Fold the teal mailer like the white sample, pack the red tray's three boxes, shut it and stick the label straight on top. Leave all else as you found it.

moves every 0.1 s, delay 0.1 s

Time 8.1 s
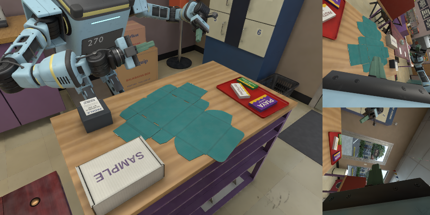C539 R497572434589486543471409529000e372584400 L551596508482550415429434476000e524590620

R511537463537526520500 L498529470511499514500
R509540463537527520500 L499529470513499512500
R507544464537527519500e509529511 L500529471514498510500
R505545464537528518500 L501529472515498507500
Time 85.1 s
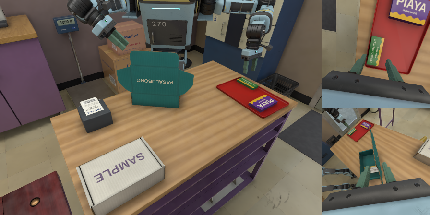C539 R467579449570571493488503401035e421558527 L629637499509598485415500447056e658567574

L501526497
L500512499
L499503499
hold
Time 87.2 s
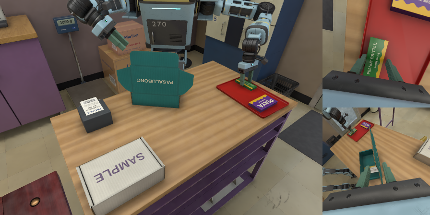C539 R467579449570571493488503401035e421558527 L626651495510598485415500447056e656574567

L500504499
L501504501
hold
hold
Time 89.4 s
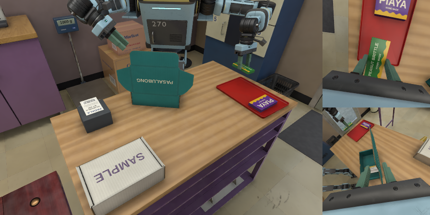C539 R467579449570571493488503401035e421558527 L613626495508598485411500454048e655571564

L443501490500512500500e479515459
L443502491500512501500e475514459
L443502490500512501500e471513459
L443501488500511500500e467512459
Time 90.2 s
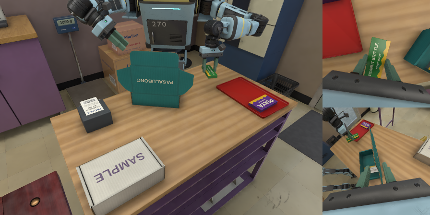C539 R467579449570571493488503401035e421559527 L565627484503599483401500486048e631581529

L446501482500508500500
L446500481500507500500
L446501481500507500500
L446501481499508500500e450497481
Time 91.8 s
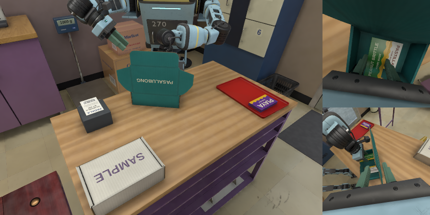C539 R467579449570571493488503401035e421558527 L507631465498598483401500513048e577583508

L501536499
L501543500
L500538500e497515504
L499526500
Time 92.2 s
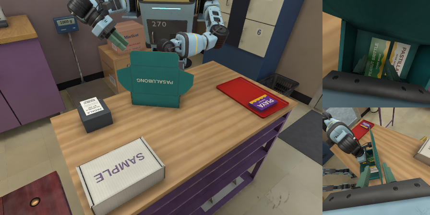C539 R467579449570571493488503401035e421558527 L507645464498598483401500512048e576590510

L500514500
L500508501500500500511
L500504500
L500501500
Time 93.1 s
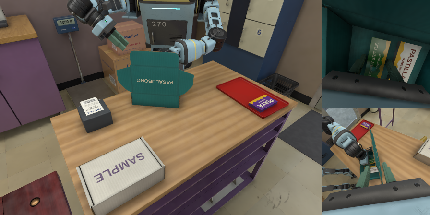C539 R467579449570571493488503401035e421558527 L507653464498598483401500512059e575593511

L501474503
L501457505
L505447506500501500527e510475493
L518449504500503500500e522475495
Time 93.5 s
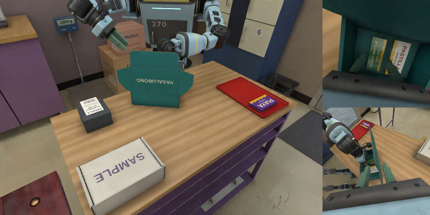C539 R467579449570571493488503401035e421558527 L508639466497598482401500513059e577589510

L533461501500506500500e535481499
L547479496499508501500e546491504
L556493493498510501500e553498510
L560501492499511501500e554501515
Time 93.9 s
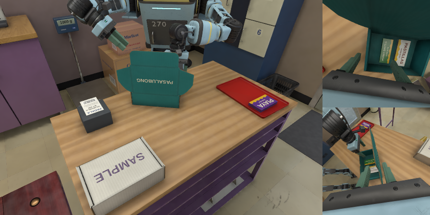C539 R467579449570571493488503401035e421559527 L523625465495598481402499522086e591581509

L559502491499511501500e551500518
L559503491498510501500e548499520
L559502491498510501500
L560501492498511501500
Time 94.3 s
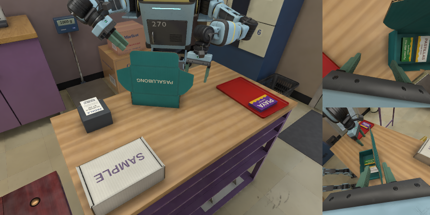C539 R467579449570571493488503401035e421559527 L549626462490597479407499538086e614581517

L560502492498512501500
L559502493498512501500
L559501493498512501500
L560501492498512501500e527493525
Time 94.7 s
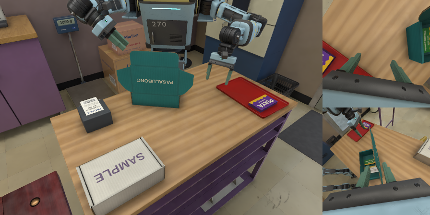C539 R467579449570571493488503401035e421559527 L575627459485597479415498553086e630581528

R501501500 L560502493498513501500
R506505502498500500500 L560501493498513501500
R510510504497500500500 L559502493498513501500
R510509503 L559501493497513501500
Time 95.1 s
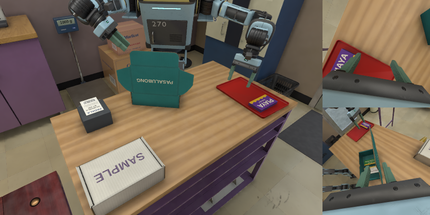C539 R469581450570571492488501401035e419560528 L601627456478596480427498568086e640579538

R508508500 L559502493497513501500
R510509498 L558507492498512501500
R512512498 L553515491498511500500e495501493
R513513498 L537531491499508500500
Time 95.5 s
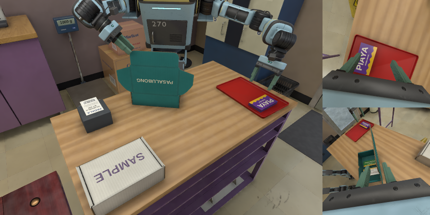C539 R473585450570571491488500401035e418563528 L626629454472594481441499581086e642579541

R512513498 L520542491499505500500
R508509498 L506539493
R505506499 L501526495
Re500497499 L500512498
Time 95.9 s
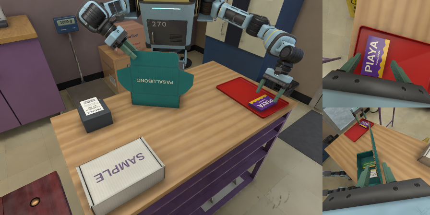C539 R477589449570571492488500401035e420565527 L634644450470594482446499584086e637584536

hold
R500499500
hold
L499501500
L498503500
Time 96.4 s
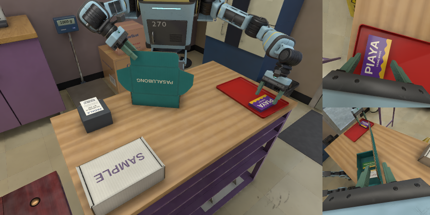C539 R478590449570571492488500401035e420565527 L634646450471594482446500584086e636585535

L497506499
L498510499
L500513499
L500509500
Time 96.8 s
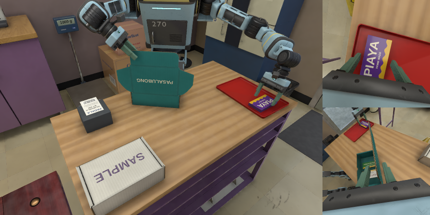C539 R478590449570571491488500401035e420565527 L633649450471594482446500584086e635586535

hold
L500500500
hold
L500501500
L500503500
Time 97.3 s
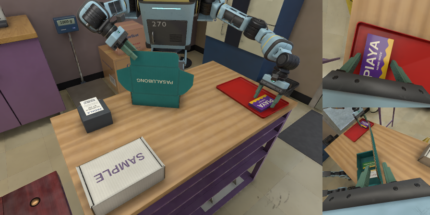C539 R478590449570571491488500401035e420565527 L633651450471594482446500584086e634587534

R500500500500500500465 L500505500500500500497
hold
L500501500500500500497
hold
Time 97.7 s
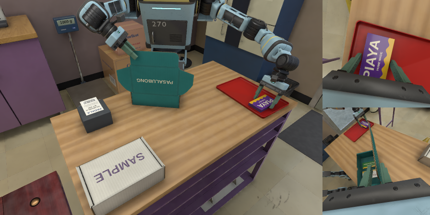C539 R478590449570571491488500401016e420565527 L633653450471594482446500584083e634588534

L500500500500500500497
hold
L500500500500500500497
hold
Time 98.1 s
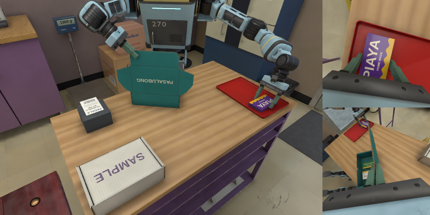C539 R478590449570571492488500401002e420565527 L633653450471594482446500584077e634588534

R500500500499500501500 L500498500500500500497
R500500502494500501500 L500490501
R500500504488500502500 L501481502500500500497
R500501509482501503500 L501475503
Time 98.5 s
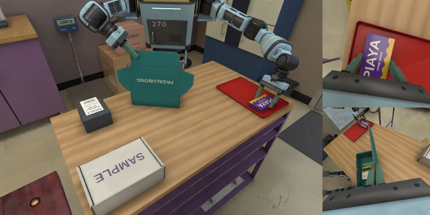C539 R478590449570570489488497401002e418565528 L633651450471594482446500584073e635587535

R501502513478501504500 L500473502
R501502514476500504500 L500472502e508486505
R501504515473500505500 L497471503500499500500
R501506517467500506500e465509530 L493469504500498500500
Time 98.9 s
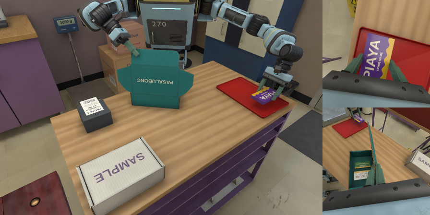C539 R478591454568567468488467406002e402570537 L633640451471594482446500584073e638582537

R502508519464500506500e467507532 L489469505500498500500
R502507517466500505500e476508526 L484477505500496500500
R503508513470500505500e484517520 L479487505500495500500
R504508511473499505500e491534517 L477493504500495501500
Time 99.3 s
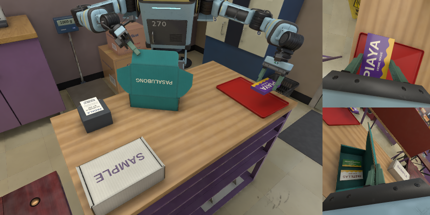C539 R479594462563548439491427433002e389574549 L628628453472594480443500582073e642577540

R502509509473499504500e497549518 L476494504500495501500
R500509506471500504500 L473496505500494500500
R500510504470501505500 L470499505500493500500
R500510503469500505500 L468501506500493501500
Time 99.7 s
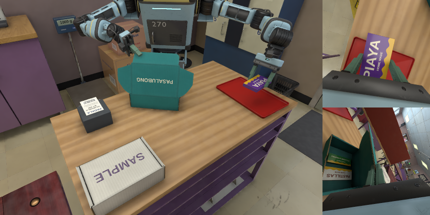C539 R480597466562524425496406467002e387591557 L618626455474594478436500577073e644577543

R500512501467500505500 L465501506500493501500
R499513500465501505500 L463500506500492500500
R498514498466501504500 L459500507500491500500
R497514496468502504500 L455500508500490501500e493500491
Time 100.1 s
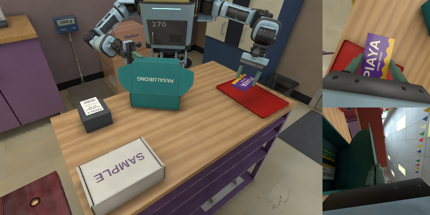C539 R481601467563490423502401514002e395617567 L603626457477594475428500569073e643578542

R497512496475502503500 L453501508500490501500
R497508496484502502500 L454500507500490500500
R498499496502501500500 L454501508501490500500
R499492497520501497500 L454500508500490501500
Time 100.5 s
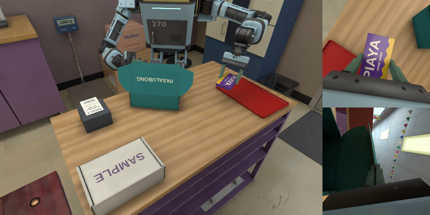C539 R480605466563466430506413548002e411633573 L583626460481594472418500557073e639579538

R500488497529500496500 L458500507500492500500
R500488496531500496500 L463501505500493500500e482502483
R500488496530499496500 L467500503500494500500
R499489496529499496533e473436474 L468500503500495501500
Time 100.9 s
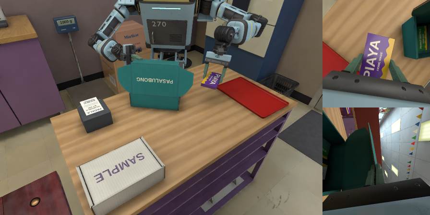C539 R480601465561490421501401513002e396616566 L565627463484594470411500546073e631582530

R499490495527499497500 L469500504500495501500
R499490494526499497500 L470500504500495500500
R499490493525500497500 L471500503500496500500
R496488495524500497500 L467501503500496500500
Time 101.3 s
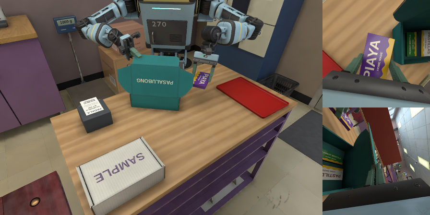C539 R480598462562520424496404472002e388590555 L552627464486594468408500539073e623583523

R492486500522499497500 L456501503500494500500
R485483507519500497500 L446500504500492500500e454501478
R477480517513500498500 L441500505500492500500e449499479
R471482521510500500500 L441499505500492500500
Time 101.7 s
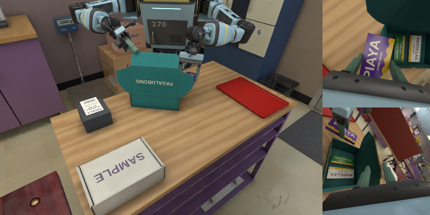C539 R476592462563541434493419442035e386569553 L534628465490594468405500531073e608585515

R470491512515501501500 L441501506500491500500
R471500499523502501500 L441501505499492500500
R474508489527503502500 L443504503500493500500e443500496
R477510484527503502500 L450506502500494500500e448497499
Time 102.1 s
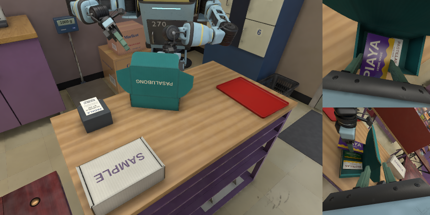C539 R463588467561556444492434425035e382563558 L508628467494594466402500518073e584586509

R479512483527503502500 L464506501
R479512484527503502500 L479506500499499501500
R480511485526503503500 L492504499
R481510486523503503500
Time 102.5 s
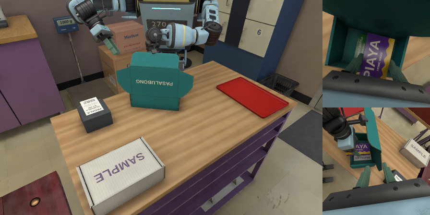C539 R453593460557576469490469406035e391560547 L492631467496594466401500512073e567585509

R485508489517502502500
R490506494510501501500
R495503497505501501500
hold
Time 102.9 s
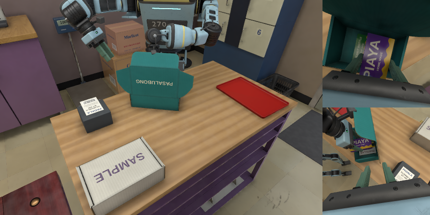C539 R447596455554583488488494401035e402559537 L491631467496594466401500512073e566586509

R500500500
hold
hold
L499505492
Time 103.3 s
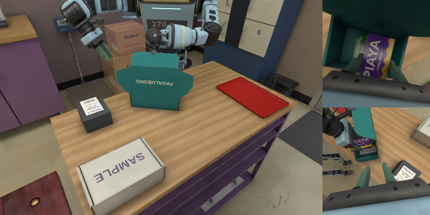C539 R447596455553584489488495401035e403559537 L491631467495594466401500513073e566586509

L498513484500501500500
L498527485
L499537491500501500500
L499534497
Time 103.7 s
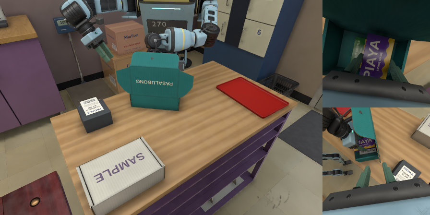C539 R446596455553584489488495401035e403559537 L491637462495594466401500513073e564588510

L500522499
L500512500
L500508500500500500511
L500504500
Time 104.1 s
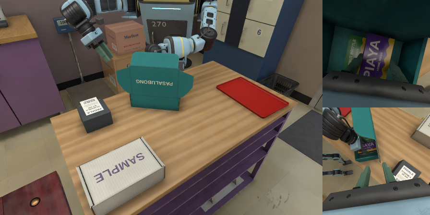C539 R446596455553584489488495401035e403559537 L491648461495594466401500514073e563593512

hold
hold
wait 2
L500498501
L501489504e502492496
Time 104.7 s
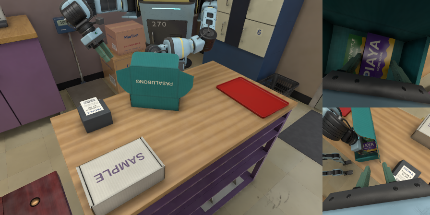C539 R446596455553584489488495401035e403559537 L491649461495594466401500514084e563594512

L501478507
L503466511
L505458514500501500497
L516458511499507500500
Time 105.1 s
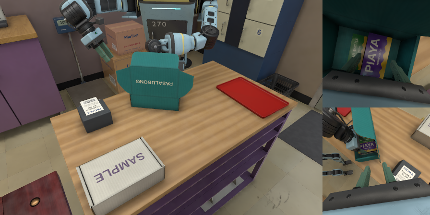C539 R446596455553584489488495401035e403559537 L491640464495594466401500514084e565590511

L529465505499513501497
L540476497498518501497e553489498
L546484492497521502500e559493503
L548489491497523502497e559495508
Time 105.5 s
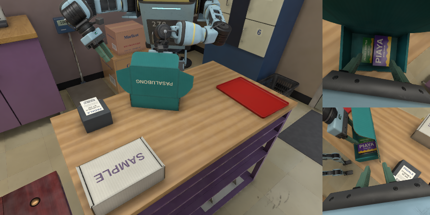C539 R446596455553584489488495401035e403559537 L502625467488593465405499531078e581584509

L548489491497523502500
L548487490497522502497
L548488490497522502500
L548488490497523502497
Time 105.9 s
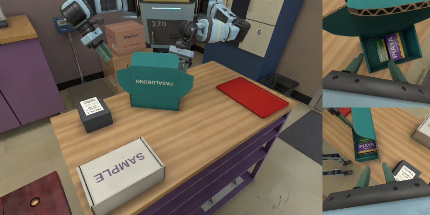C539 R446596455553584489488495401035e403559537 L523620463473591467420499561072e606582514

L547487490497524502500
L542484485496526502497
L534481479495528502500
L519478472495530502497
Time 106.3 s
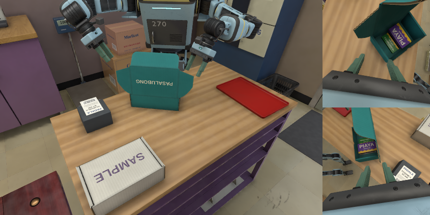C539 R447596455553584489488495401035e403559537 L543614458459588475447500585066e621580522

L505476467495532502500
R502505498 L495479469495529502497
R505510496499500500500 L491484473496524501500
R508512495 L491487476496521501497
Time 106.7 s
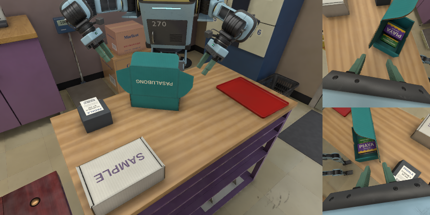C539 R447597455553584489488495401035e403559536 L547604446448585490489505599060e613577516

R512519493498501500500 L484501483497516501500
R517529489498501500500e509511494 L475520490498510500497
R516528490498501500500 L475526496
R511519492 L483519498499501500497
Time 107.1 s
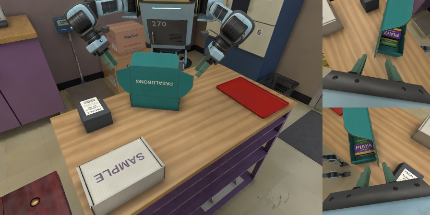C539 R452605452553584487487493401035e406563534 L540605438445583500513509599054e596573509

R506510497 L492510500
L497504501500500500497
hold
L500500500500500500497
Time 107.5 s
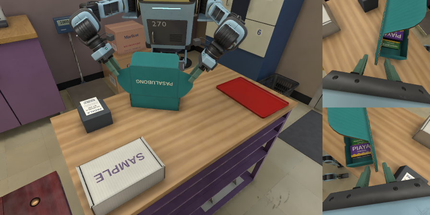C539 R455611450553583485486491401035e408566533 L535610438445583500514509599048e592576509

hold
L501500500500500500497
hold
L500500500500500500497
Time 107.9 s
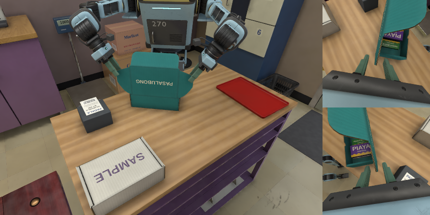C539 R455611450553583485486491401035e408566533 L535610438445583500514509599042e592576509

hold
L500500500500500500496
R500500501499502500500 L500500500500499500500
R499500503499503500465 L500500501500498500465e508499502
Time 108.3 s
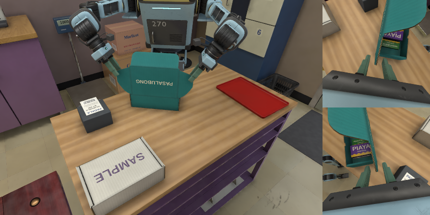C539 R455611450553583485486491401035e408566533 L535610438445583500514509599035e593576509

R498500503500503500500 L500500502499498500500e509499501
hold
hold
R499501500500500500500
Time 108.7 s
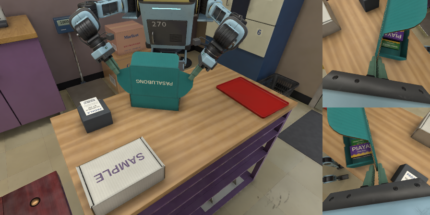C539 R455610451553583483483491402004e405565535 L535610439445584498512510599002e595576509

R499501500
hold
R500501501500504500500 L500499501500496501500
R500501503499509499500 L501500503500490501500
R502501507499517499500 L500500507500482502500
